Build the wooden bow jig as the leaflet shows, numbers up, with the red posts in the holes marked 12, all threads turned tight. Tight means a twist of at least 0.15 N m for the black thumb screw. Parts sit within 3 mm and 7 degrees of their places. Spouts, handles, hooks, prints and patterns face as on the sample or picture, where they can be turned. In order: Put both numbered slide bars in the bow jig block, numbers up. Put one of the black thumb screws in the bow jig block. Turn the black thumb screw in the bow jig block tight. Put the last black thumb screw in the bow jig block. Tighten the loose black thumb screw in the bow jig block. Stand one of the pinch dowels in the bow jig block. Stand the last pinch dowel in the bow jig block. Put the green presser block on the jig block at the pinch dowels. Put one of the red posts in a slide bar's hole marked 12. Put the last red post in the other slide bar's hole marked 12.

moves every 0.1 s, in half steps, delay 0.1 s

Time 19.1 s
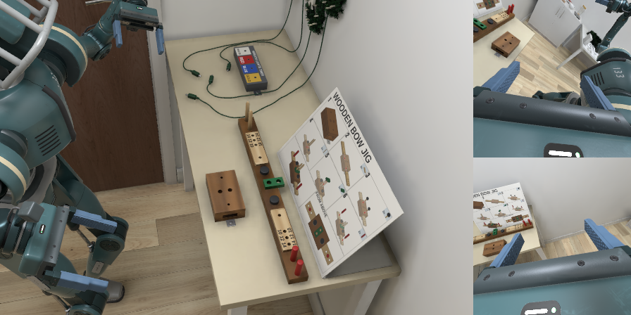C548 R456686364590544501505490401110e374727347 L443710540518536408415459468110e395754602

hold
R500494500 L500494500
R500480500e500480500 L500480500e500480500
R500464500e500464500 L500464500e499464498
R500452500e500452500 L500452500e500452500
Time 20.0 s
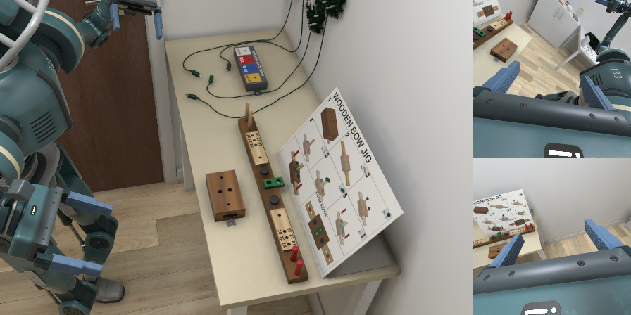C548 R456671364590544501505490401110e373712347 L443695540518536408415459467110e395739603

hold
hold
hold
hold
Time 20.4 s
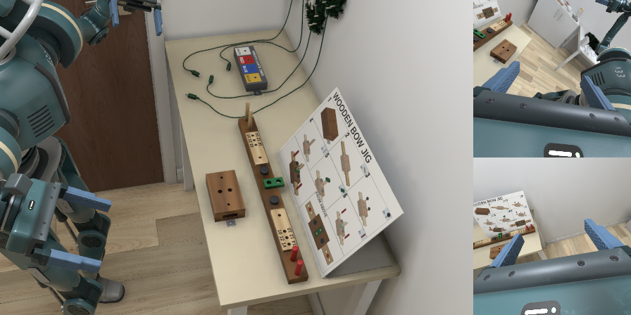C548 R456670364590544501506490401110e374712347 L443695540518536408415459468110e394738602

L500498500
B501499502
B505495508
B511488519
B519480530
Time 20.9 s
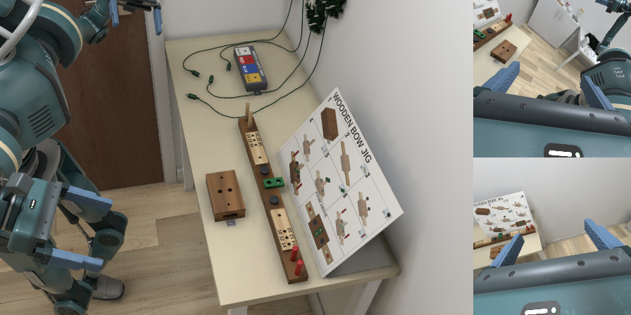C548 R459670364590544502507490401110e379711345 L443694540519536409415459466110e393738600

B525474540
B529471546
B531469551
B532468552
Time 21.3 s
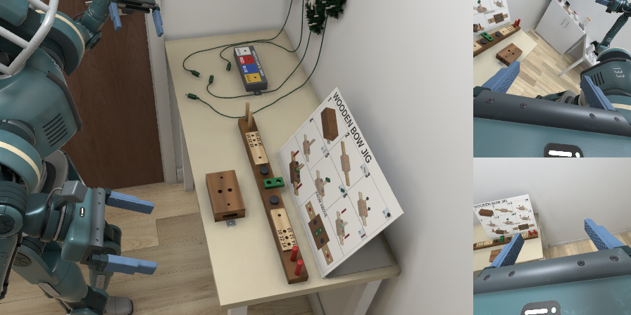C548 R482670363589544513519490402110e408711335 L446694536530536412420459456110e388738590

B531469550
B528472545
B523476539
B518481530
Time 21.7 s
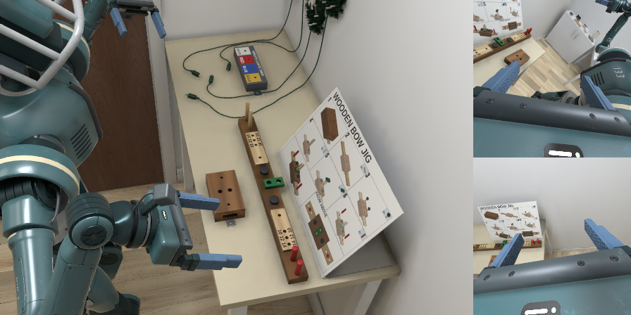C548 R510670367586544525533490406110e438711328 L449694533542536417427459445110e384738578

B511488519
B505495508
hold
hold
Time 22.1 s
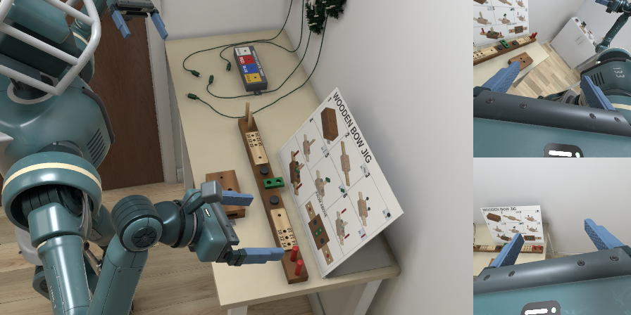C548 R519670369585544530537490408110e446711327 L450694532546536419430459442110e383738575

hold
hold
hold
hold
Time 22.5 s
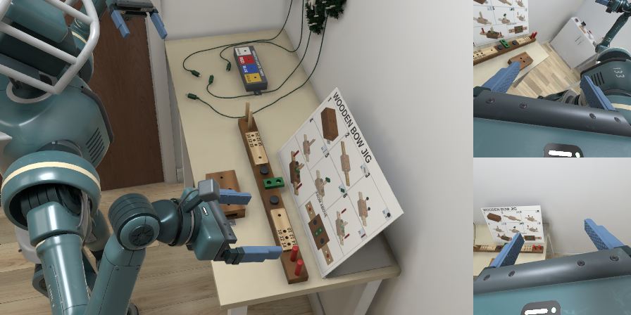C548 R518670370585544530537490408110e446711327 L450694532546536419430459442110e383738575

hold
Re505504502
Re514508507
Re520510511
R502504504498498501460 L504504500502500499460
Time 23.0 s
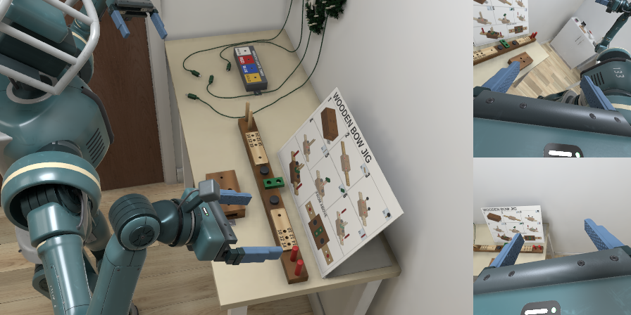C548 R519670369585544529537490408110e449713328 L450694532546536419430459442110e383738575

R504516514495496502460 L516516497506502499460
R508534527490492507460e506502504 L533530492513506499460
R516556545482484513460e502496499 L558552487523510498460
R523574562476478515468 L577568485530512498467
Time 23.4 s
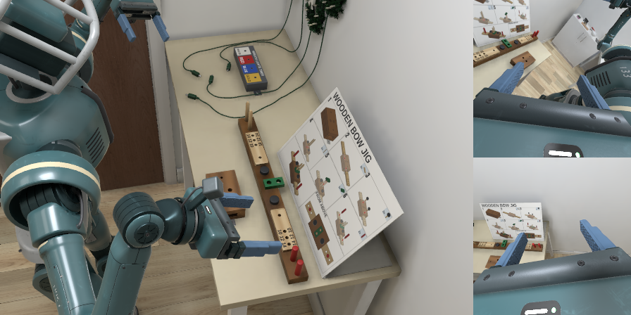C548 R520677375580551531544485411082e450713329 L457701531543543421427465441083e384734578

R524580568474474516500 L582574483531514497500
R521576567476474515500 L579570484531514497500e514404542
R516564554482478513500e503468497 L563560489527512497500e522402534
R512554541487482510500e526502510 L552548494521510497500e538454516
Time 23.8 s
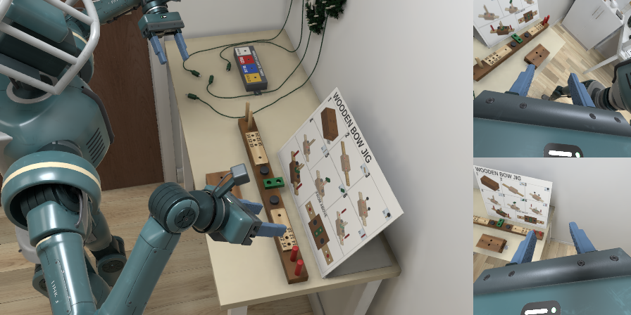C548 R524692387569564534559477423059e448705327 L472714528537558427421478442059e389716586

R513546538489482509500 L550542493517508499500e560506502
R517550543487482510500e546518523 L554544489519510498500e577536490
R519568557482476513500 L568560485526514499500e601550476
R522582569481468515500 L584572482530518499500
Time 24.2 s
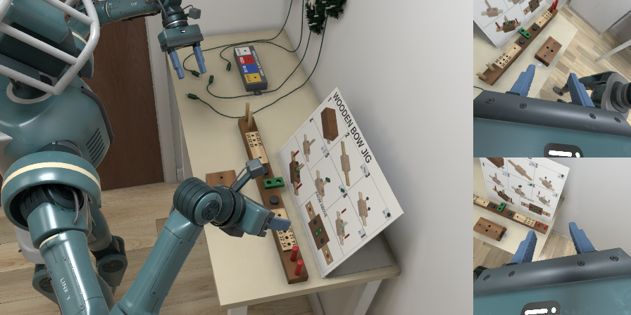C548 R527703396560572536571474434059e458710333 L483724526532568434417487446059e405722584

R525590574480464518500 L593578482533522500500
R525590574481464517500 L591580483533522500500
R521588576483464516500 L589580484531524501500
R519586572485464515500 L588578487530524504500
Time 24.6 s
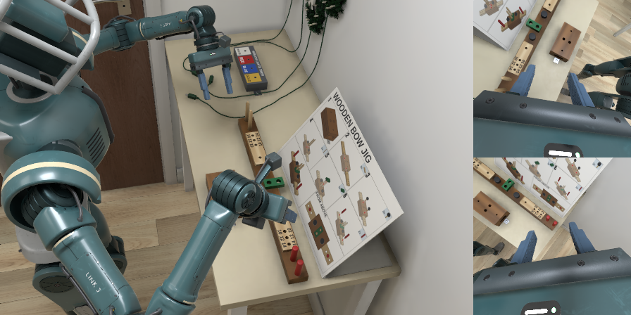C548 R533724414537585538590477462059e472719345 L505742522520583449408498460059e429728574

R522588573485462515500 L590578486530524504500
R523586571488462516500 L586578486528522503500
R522586573489462516500 L569578489523520503500
R520586574492462517500 L550572493516514502500
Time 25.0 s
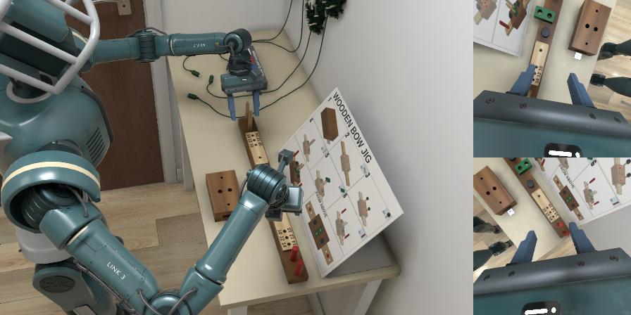C548 R537741428518591537598485487059e482724361 L521757519510592462403500475059e448727560

R520586574494460516500 L525558497509506500500
R520582568496462515500 L509540500
R516580554497470512500 L501522502
R509572535499482507500
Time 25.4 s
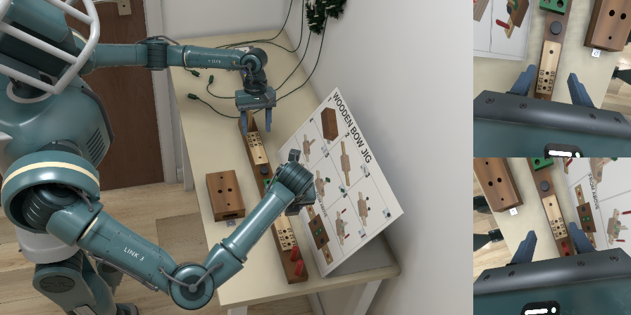C548 R541759443497594535599497516059e488727378 L526768519508594467402501479059e450729556

R505554515499492503500
R502536504
R502516499500500500500
R500506500
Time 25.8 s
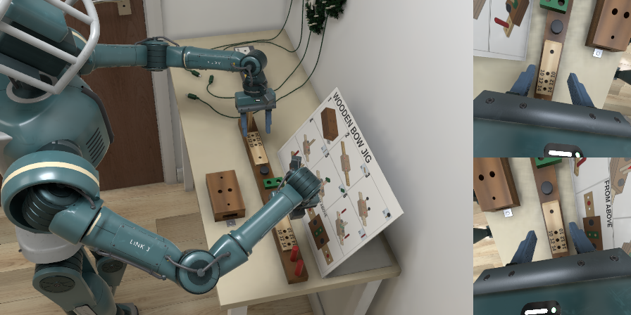C548 R542769446493594533598500522059e488729381 L526768519508594467402501479059e450729557

hold
hold
R501512497 L503512501
R503526497e495514504 L503524503499498503500
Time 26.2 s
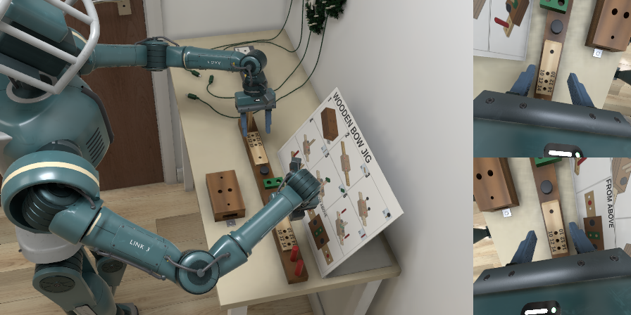C548 R542770446493594534598500522059e488730381 L526769519508594467402501479059e450729556

R503540497e492520506 L504540500
R503548497500502500500 L504548500498498501500
R502550499 L503550501
R502548499 L502548499
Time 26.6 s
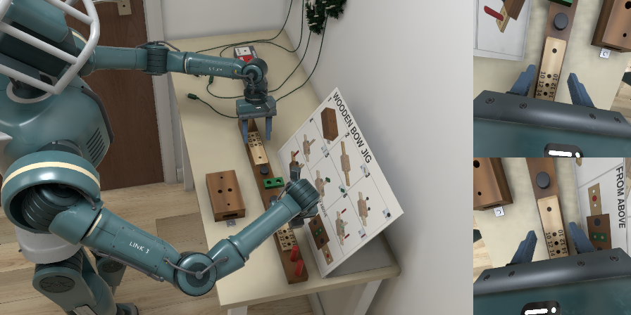C548 R543780445493594534598500521059e487734382 L527778519508594466403500477059e450732554

R500542500 L499542498
R499534498 L500532500
R500516500500500500500 L500516500
hold
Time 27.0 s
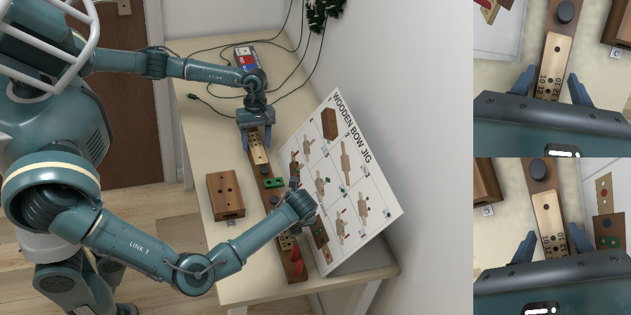C548 R543787445493594534598500521059e486736383 L527785519508594466403500477059e449734553

hold
hold
R500500500500500500487 L501500502500500500489
R500500500499500503460 L502500504498500501460
R500500500499500503460 L503498501498500501460
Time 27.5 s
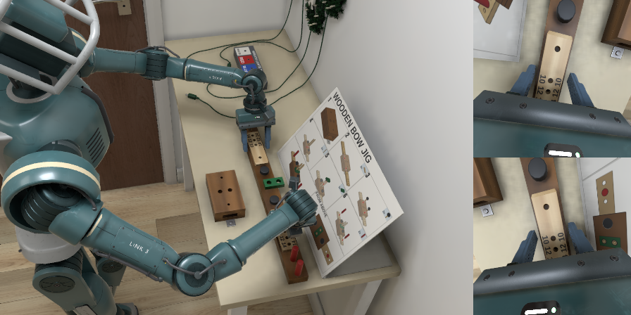C548 R543787445492594533598501521048e486736383 L527785520507594466403499477050e449734553

R500500500500500500460 L502498499501500502460
R500500500500500500460 L500500500501500502460
R500498500500500500500 L500498500500500500500
R500486500 L500488500
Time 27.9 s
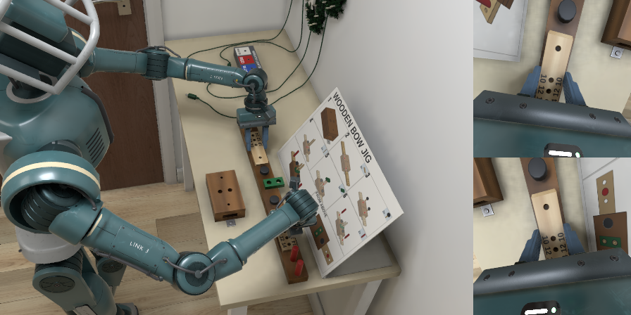C548 R543787445492594533598501521040e486735384 L527785520507594466403499477040e450734553

R496474500 L496474500
R479468496 L480468494
R457472493 L458470488
R435486487 L433486482
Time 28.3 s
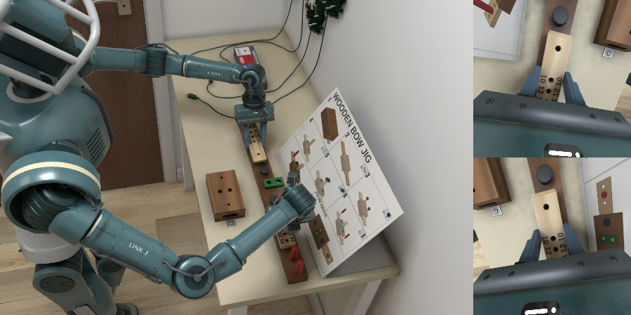C548 R536781444492594533598500521040e485735379 L521778518507594466403499477040e447734557

R416500485 L418500478e442526537
R414512484 L415512477
R419520486 L420518477
R432528489 L432526480498502501500
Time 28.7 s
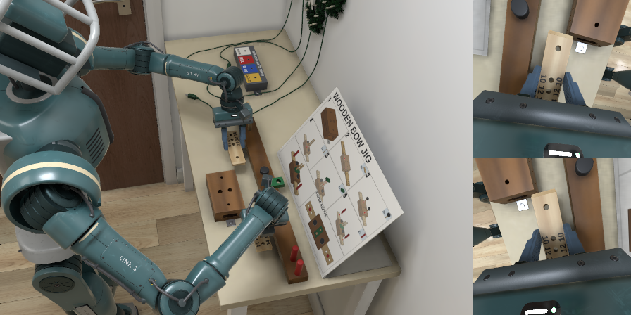C548 R521783441492594533598501521040e477739366 L506781514507594467403500477040e435738564

R445532490500500500500 L445532485
R461530491 L459530492
R472524495 L471524493
R486514498 L486514498
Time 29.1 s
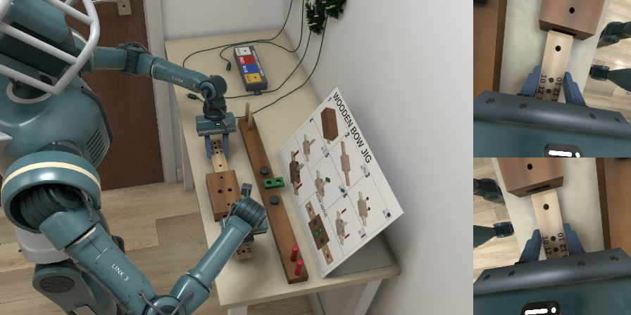C548 R511789440492594533598501521040e471742361 L497787511507594466402499478040e428741567

hold
hold
hold
R498500505 L502500495500498500500
R496500511 L504502489
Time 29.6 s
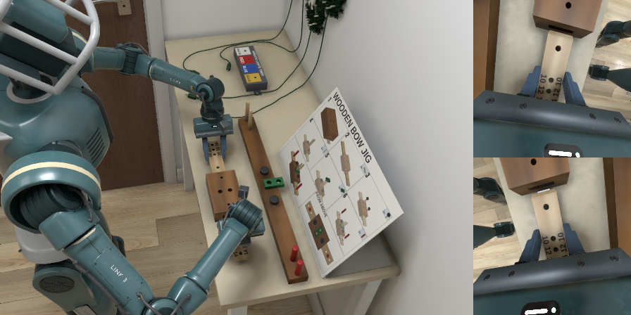C548 R511790440492594533598501521040e471742361 L496788511507594466402499478040e427741567

R496500515 L505502487
R497500517 L504500485
R496500520e500512515 L504500479
R495500524 L506498473
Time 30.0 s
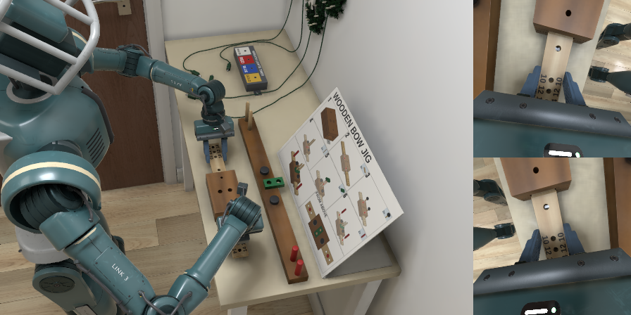C548 R510790443492594533598501521040e471743364 L497788508507594467403499477040e429742565

R492498536503500501500 L508498459
R491498552 L512498444
R488498562 L516498438491504495500
R493500538 L507500473
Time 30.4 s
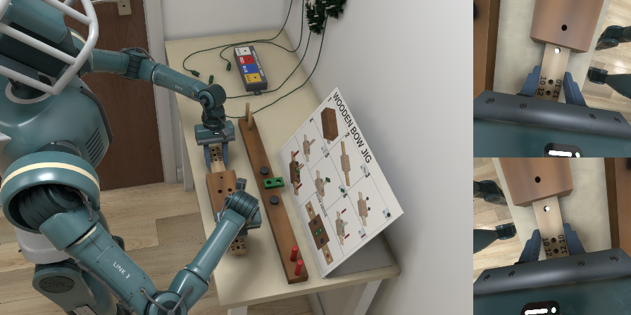C548 R508790449492594533598501521040e473745369 L499788501507594467403499477040e433744561

R495498522 L502500486
R497498512 L503500488
hold
hold
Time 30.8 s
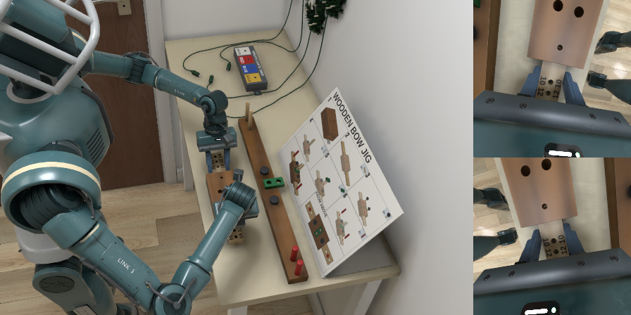C548 R507790453492594533598501521040e474746371 L499788498507594466403499477040e434744559

hold
hold
R500500504
R499498507
hold
